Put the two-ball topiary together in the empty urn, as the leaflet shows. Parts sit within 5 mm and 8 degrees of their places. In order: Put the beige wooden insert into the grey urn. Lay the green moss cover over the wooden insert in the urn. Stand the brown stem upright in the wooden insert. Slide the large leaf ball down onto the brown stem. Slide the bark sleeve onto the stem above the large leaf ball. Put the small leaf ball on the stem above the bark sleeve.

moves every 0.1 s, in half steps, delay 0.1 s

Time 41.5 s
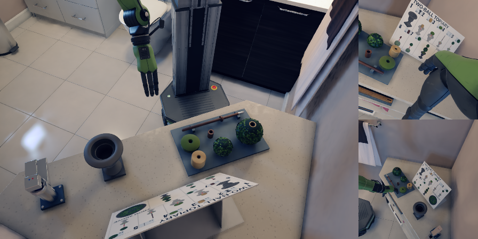C555 R479665409500600500524500403096t515488623i521606624m504606625r487607622e447554459

hold
B505500506
B516500521
R504500496 B529501539
B538502550
B537502549
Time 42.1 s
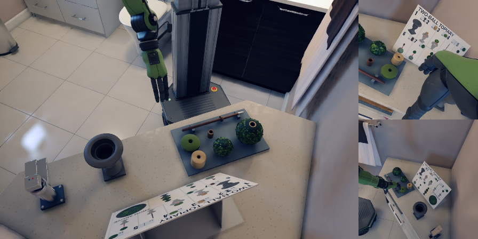C555 R495664394500600500533500406096t515488623i521606624m504606625r487607622e459554441

B528501535
B513500515
R491492516
hold
hold
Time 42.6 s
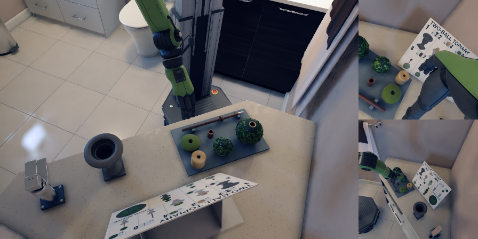C555 R507664385500600500539500408096t515488623i521606624m504606625r487607622e468554429

hold
hold
hold
hold
hold
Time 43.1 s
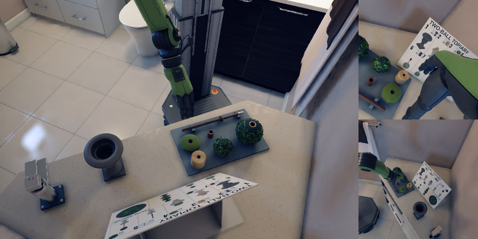C555 R507665385500600500539500408096t515488623i521606624m504606625r487607622e468554430

hold
hold
hold
Ri501500500r500492501
Ri502500500m501500500r500462496
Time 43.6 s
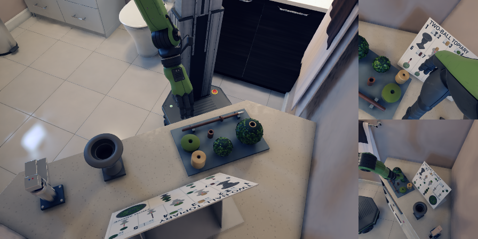C555 R507665385500600500539500408096t515488623i521606624m504606625r487607622e467554430

Rm502500500r502437471
Ri502500500m502500500r502445450
Rr503471453
Rr501495471
Rr500500490
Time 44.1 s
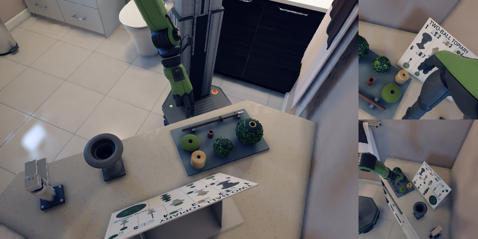C555 R507665385500600500539500408096t515488623i524605624m506606625r490540571e468554430

Rr500501495
R496500502t500508501i500489501m500492500r500500498
R490498503498502498500t500512501i500485501m500488500
R482496505494504496500t500512501i500486500m500488500
R471496508492506494500t500512500i500496500m500488500
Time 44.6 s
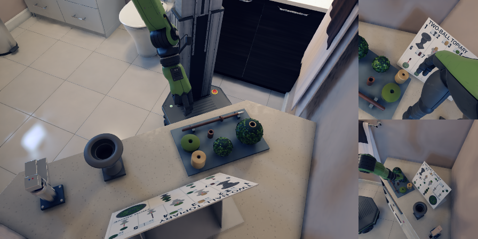C555 R506665385501600499538499408083t515497624i524593626m506597625r490540566e465554431

R463498512488506493500t500506500i500496500m500495500
R459498514484508491500t500505500m500495500
R457500514483510489500t500504500i500496500m500499500
R459506514481514489500t500511500i500494500m500495500r500500498
R463512510479516489500t500501500i499500500m500499500r501500500
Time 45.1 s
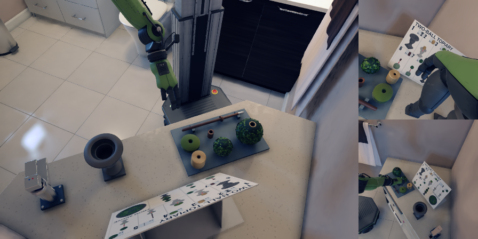C555 R496664387509599486530484406066t515507624i524587625m506589625r490540566e444567445

R472518506478516491500t500498500i500501500r500500501
R482522501478518493500i500503500r500500501
R492528496480520493500
R503534488484522495500
R511540477488522497500
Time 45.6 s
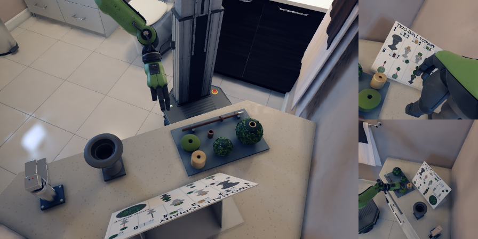C555 R491670387512593466513465407066t515507624i524587625m506588625r490540566e431604472

R526544465492522500500
R543550452498522502500
R558552437508522502500
R568554424518520503500
R577550416526514503500
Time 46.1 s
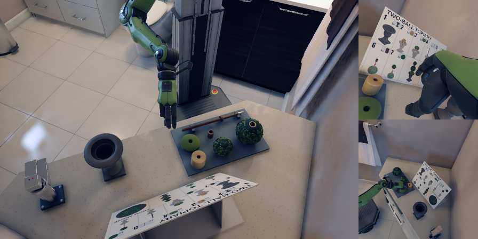C555 R500682375504593464494464407066t515507624i524587625m506588625r490540566e457646481

R579546414532508504500
R575538422534504502500
R564530436532502502500
R551524453526498501500
R536522468518498501500
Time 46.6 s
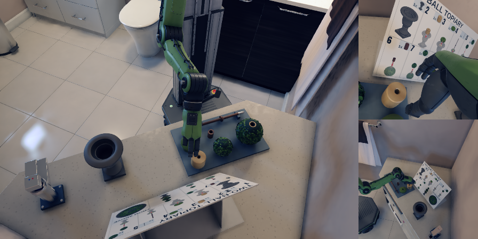C555 R519693356500600492489492401066t515507624i524587625m506588625r490540566e495654457

R521522481512498501500
R511522491506498500500
R504516496
R502508500500500500500
hold
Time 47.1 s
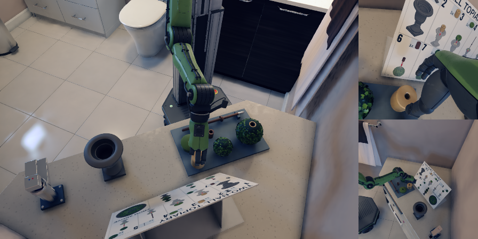C555 R523699353500600500491500400066t515507624i524587625m506588625r490540566e504649448

hold
hold
R498512502500500500500
R496524502t500501500
R498540502500498500500t500506500i500498500m500497500r500500499
R500546500500496500500t500504500i500497500r500501500
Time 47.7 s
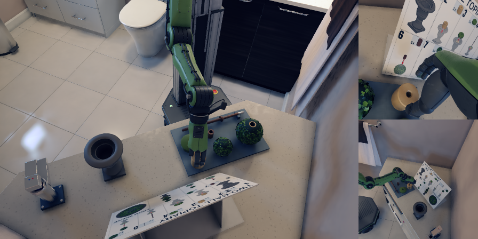C555 R523702353500600500491500400066t515507624i524587625m506588625r490540566e504649449

R500542500t500505500i500495500m500495500r500500501
R500530500500498500500t500504500i500495500m500495500r500500501
R500516502t500504500i500495500m500495500
Rt500499500i500495500m500495500
Ri500495500m500495500
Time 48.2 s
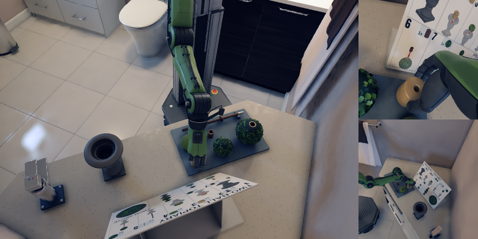C555 R523710354500600500494500400053t515513624i524581625m506581625r490540566e505649448

Rt500499500i500500499m501500500
Rt500508500i500499500m500499500r500500499
R500500500t501514499i500498500m500497499r500500497
Rt501516498i499493499m500493498
Rt501513498i499492499r500500497
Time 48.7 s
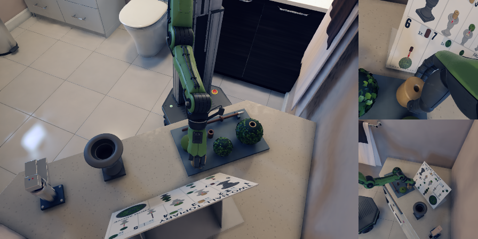C555 R523710354500600500494500400050t515514625i524580625m506579625r490540565e505649448

R500498498t501514498i499490499m500491498r500500497
R500488500r500500497
R498476500500502500500r500500497
R490460497500506500500i499492499r500500497
R480446493500512500500
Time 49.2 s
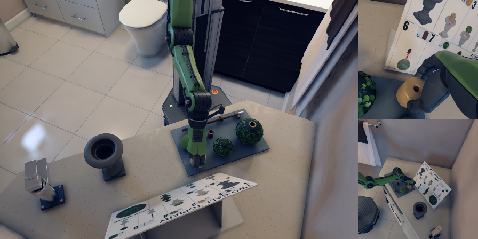C555 R522707353500600500492500400049t515514624i524578625m506577625r490540560e505649448

R461438486500518500500m500494499r500501497
R439434478500524500500
R419430473500530500500
R405432473500534502500t500515498r500501499
R397434472500534502500
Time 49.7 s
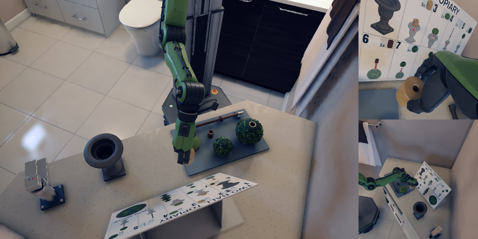C555 R508691349500600500472500404049t515514624i524578625m506577625r490541557e498646445

R393436474498534502500
R393438480498534504500
R391440486498534504500
R388440492498536502500
R386444499498536502500
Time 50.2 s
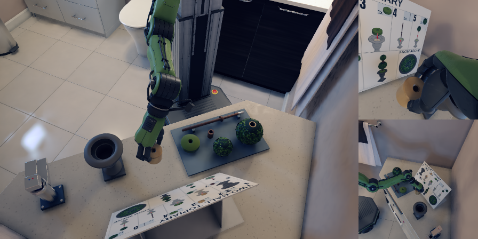C555 R480675343498600499444498417049t514514624i524578625m506577625r490542556e486636438

R384448505500538502500
R385456509500540500500
R393466514500538498500
R403480518500536498500
R421498519500530498500
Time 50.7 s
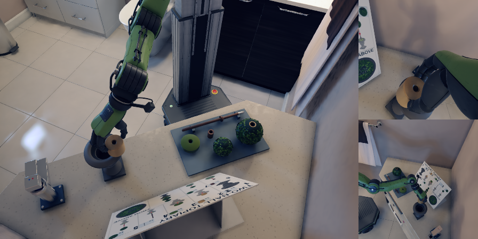C555 R451664344498600499419498442049t514514624i524578625m506577625r490542556e476625434

R441512517500522498500
R465518510502512498500
R486518505
R496512502
hold
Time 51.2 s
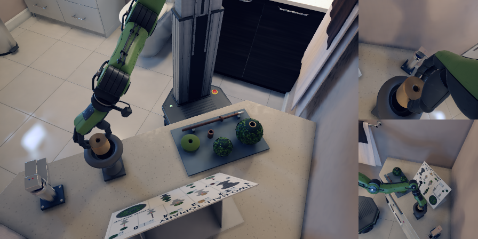C555 R440667347500600500412501453049t514514624i524578625m506577625r490542556e473620433

hold
hold
R500502502498504500500
R500504504496508500500t502515498r500501499
R500512504494510498500
R500520504494508498500
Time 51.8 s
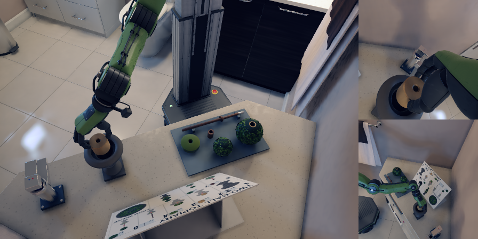C555 R440668348500600499410500456049t514514624i524578625m506577625r490542556e472621434

R500530504
R500534502498498500500
R502534500500496500500
R502530500500494500500
R500526500500494500500
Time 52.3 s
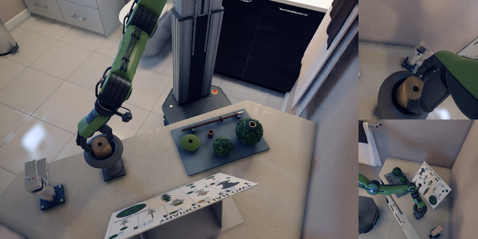C555 R439675348502600496409500457049t515514624i524578625m506577625r490543555e473624435

R500524500
R500514500500498500500
hold
hold
hold
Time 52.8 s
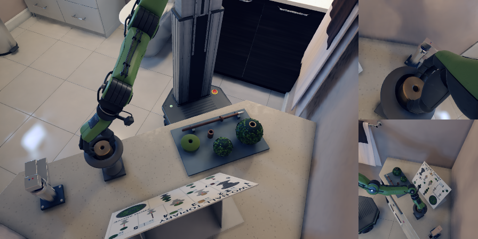C555 R440680348502600496411500455049t515514624i524578625m506577625r490543555e474624435

Rt500508500i500496500m500497500
Rt499500500i500499500m500499500
Rt500499500i500502500m500501500
Rt500498500i500503500m500503500
Rt501498500i500503500m500503500
Rm500504500r500499502
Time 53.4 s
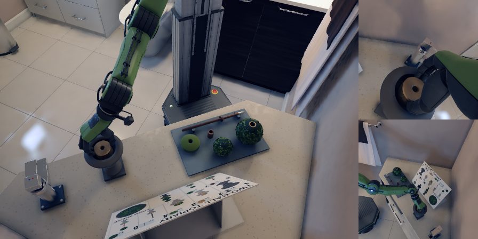C555 R439680348502600496411500455053t515512625i524580625m506579625r490543555e474624435

Rt500499500r500499505
Ri500501500r500498508
Rt500501500r500498507
Rr500499505
hold
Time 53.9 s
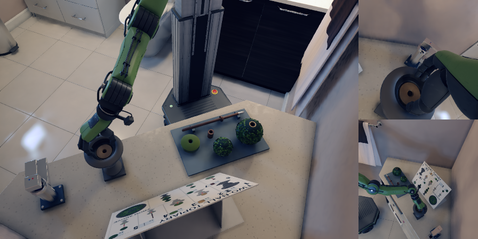C555 R439680348502600496411500455057t515510625i524582625m506582625r490541563e474624435

hold
R500490500500502500500r500500501
R502478500500504500500t500496500i500504500m500505500
R508464500t500487500i500513500m500513500
R522460501500498504500t500485500i500515500m500515500
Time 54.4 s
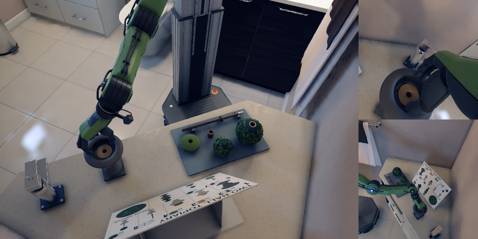C555 R440677348502600496410500456060t515510625i524584626m506585625r490541566e473624435

R550470501500484506500
R578486500502470508500
R602504504502460508500t500498500m500502500
R614518507502456508500
R619528513500456504500
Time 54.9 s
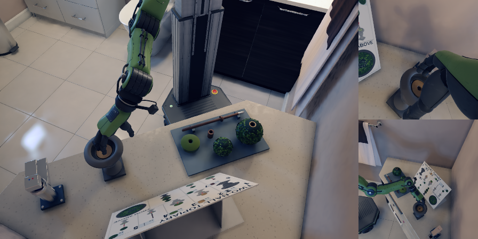C555 R457673349496600496422494437088t515495625i524598626m506598626r490541566e474631440

R617534515500458500500
R615540523502462498500
R610544530504464498500
R608546538504466498500
R604548544504466496500
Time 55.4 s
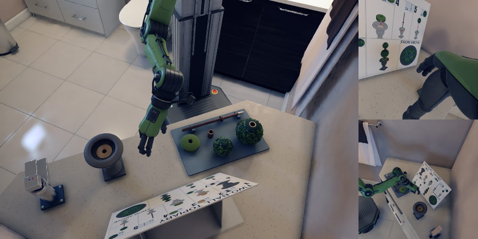C555 R486682355496600496450495414088t515495625i524598626m506598626r490541566e481644449

R599550552504468496500
R591552557504468496500
R581550555504470496500
R567548550504474498500
R548548537502480498500
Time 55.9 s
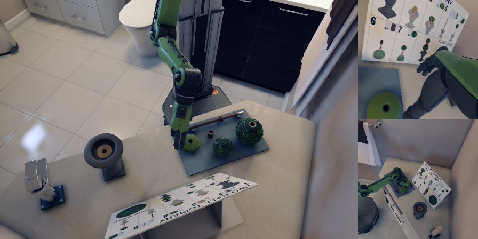C555 R509695369499600499476499403088t515495625i524598626m506598626r490541566e488654461

R533548526500484498500
R519538513500490498500
R510526507500494500500
R504514502
hold
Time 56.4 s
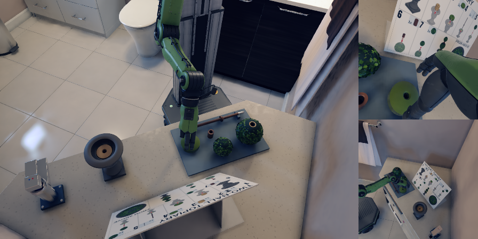C555 R516705373500600500487500401088t515495625i524598626m506598626r490541566e492658467

hold
hold
R500506500
R500516500500500500500
R500528500500498500500
R500536498500496500500t500502500i500499500m500498500
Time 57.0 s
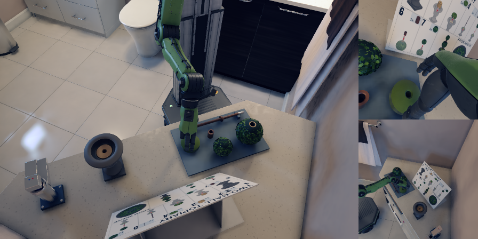C555 R516707373500600500487500401088t515495625i524598626m506598626r490541566e492658467

R500540500500496500500t500504501i500498500
R500538500500496500500t500502500i500497500m500497500
R500530500500496500500t500503500i500496500m500495500
R500520500i500496500
R500510500t500502500i500496500m500495500
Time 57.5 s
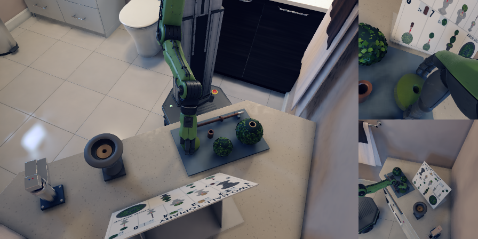C555 R516717373500600500491500400079t515499625i524593626m506593626r490541566e494659467

Rt500503500i500496500m500495500
Ri500496500m500495500
Rt500498500i500501500m500495500
Rt500501500i500499500m500499500
Rt500508500i500496500m500497499r500500499
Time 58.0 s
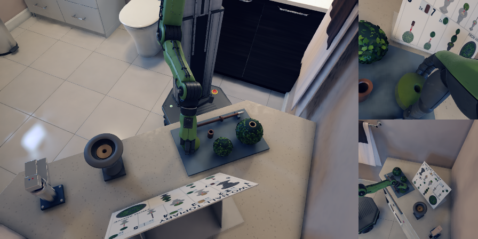C555 R516717373500600500491500400076t515498625i524591625m506588626r490541566e494659467

Rt500517501i499493500m500495499r500500497
Rt500517501i499492500m500493499
R500498500t501517500i499491500m500491499r500500497
R500488500r500500497
R498476500500502500500
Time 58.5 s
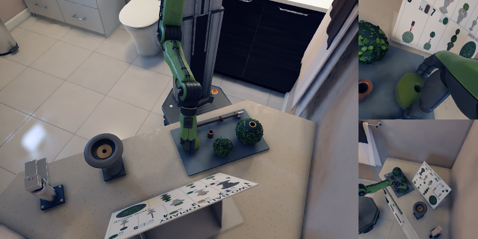C555 R515717373500600500491500400072t515502625i524589625m506588625r490541562e494659467

R492460492500506500500r500500497
R487448481498510500500
R476436465498514502500r500501497
R463428450496518502500
R447424439496522502500
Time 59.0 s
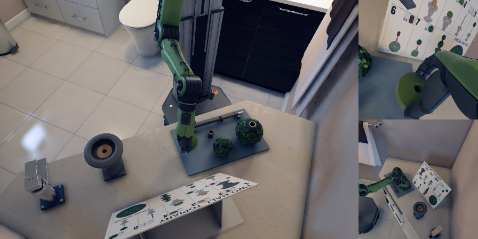C555 R511704368499600499482499402072t515501624i524589625m506588625r490541558e492657464

R434424434494526502500t500516500r500501498
R422426435494530502500
R411430441496532502500
R403436448498534502500
R398440456498534502500
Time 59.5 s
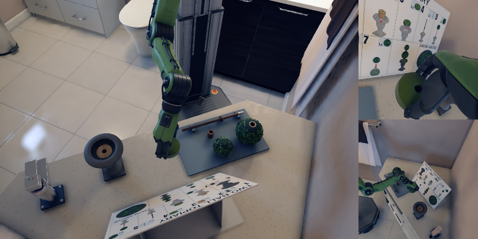C555 R490684350497600495455494411072t515501624i524589625m506588625r490542556e485644447

R392442466498536502500
R385448475500538502500
R381456485502540500500
R380466495502542498500
R386476503502540496500
